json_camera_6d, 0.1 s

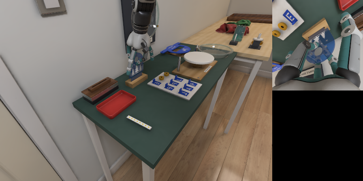R 2 -134 688, -10 72 69, -76 -50 42, 2, tips 0 -6 145, 88 -29 145, 6 9 148, -6 8 148, -88 -29 145. Camera 398, -5 -82 -57
{"arm": {"position": [0.002, -0.134, 0.688], "rotation": [-0.642, 0.479, -0.598, -0.760, -0.499, 0.416], "gripper": 0.002, "thumb": [0.000, -0.006, 0.145], "index": [0.088, -0.029, 0.145], "middle": [0.006, 0.009, 0.148], "ring": [-0.006, 0.008, 0.148], "little": [-0.088, -0.029, 0.145]}}

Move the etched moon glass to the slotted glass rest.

{"arm": {"position": [0.003, -0.131, 0.690], "rotation": [-0.643, 0.478, -0.599, -0.759, -0.506, 0.410], "gripper": 0.004, "thumb": [0.000, 0.011, 0.133], "index": [0.088, -0.029, 0.145], "middle": [-0.004, -0.004, 0.138], "ring": [0.008, -0.012, 0.131], "little": [-0.088, -0.029, 0.145]}}
